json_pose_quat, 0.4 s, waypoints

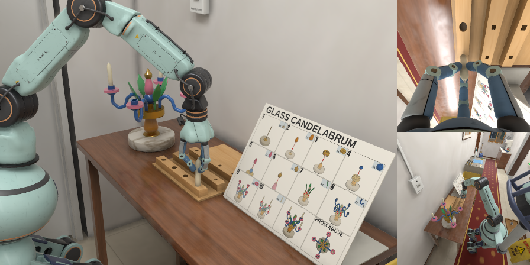R 295 -440 92, 0 -1 -100, 75 -66 1, 10, tips 0 -12 146, 12 6 146, -12 7 146. Base. Camera -507 -1267 669, 65 66 -38, 71 -70 -1
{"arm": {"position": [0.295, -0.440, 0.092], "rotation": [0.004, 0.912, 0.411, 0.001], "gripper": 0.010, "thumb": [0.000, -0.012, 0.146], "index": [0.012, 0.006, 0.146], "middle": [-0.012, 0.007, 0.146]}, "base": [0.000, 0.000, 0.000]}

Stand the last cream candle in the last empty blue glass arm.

{"arm": {"position": [0.295, -0.440, 0.118], "rotation": [-0.001, 0.912, 0.409, -0.003], "gripper": 0.000, "thumb": [0.000, 0.004, 0.137], "index": [-0.009, -0.005, 0.132], "middle": [0.009, -0.005, 0.132]}}
